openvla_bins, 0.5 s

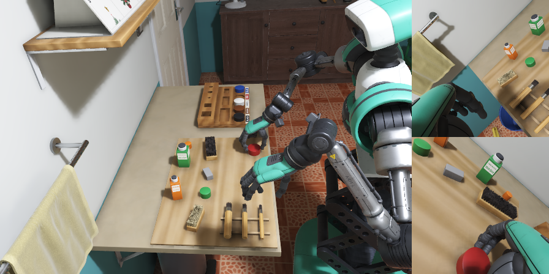R 195 40 1335, 8 81 58, -99 1 13, 45, tips 15 17 124, 24 77 125, 6 77 125, -10 40 63, -21 39 57. L 154 135 817, 8 81 58, 96 10 -27, 41, tips 16 -22 124, 21 -67 125, 4 -90 125, -12 -91 122, -27 -92 108. Base. Camera 857, -8 -81 -58

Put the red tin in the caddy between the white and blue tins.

123 73 169 128 133 137 81 128 129 128 127 126 128 128 127 128 128 128 125 128 129 125 128 128 128 128 128 128 109 128 128 128 128 128 128 128 128 128 128 128 128 128 128 128 128 128 128
